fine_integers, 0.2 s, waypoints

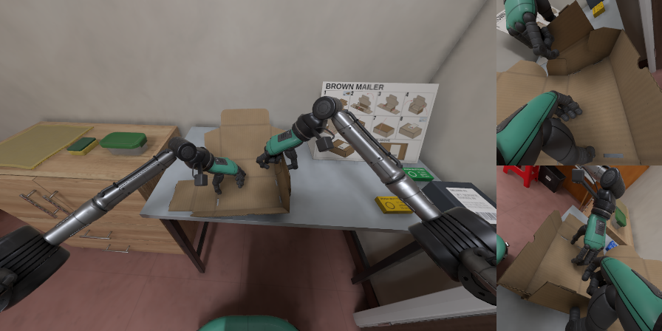R 523 -92 100, 3 -7 -100, 13 99 -7, 30, tips 16 16 107, 16 78 108, 6 44 74, -10 40 66, -21 39 60. L 518 63 17, 0 -1 -100, -42 91 -1, 59, tips 16 -10 124, 20 -83 126, 4 -84 125, -12 -86 122, -27 -84 111. Base. Head 0 34. Camera 155 -1 467, 72 0 -69, 0 -100 0
52305,-9190,9965,1954,31033,-1074,3012,1615,1560,10702,1607,7783,10762,618,4362,7417,-980,4023,6595,-2133,3908,5954,51793,6311,1730,-6778,30638,-95,5878,1552,-985,12441,2050,-8307,12568,391,-8421,12522,-1233,-8566,12151,-2651,-8355,11068,0,0,0,-17,6013

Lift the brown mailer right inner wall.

52423,-8443,10529,1961,31062,-669,2836,1515,1760,10602,1619,7800,10737,619,4360,7423,-1069,4014,6607,-2115,3897,6032,51679,6560,198,-6795,30716,-17,5861,1551,-1019,12474,2061,-8355,12546,378,-8396,12508,-1237,-8547,12150,-2755,-8738,10941,1,-27,-2,-15,6006
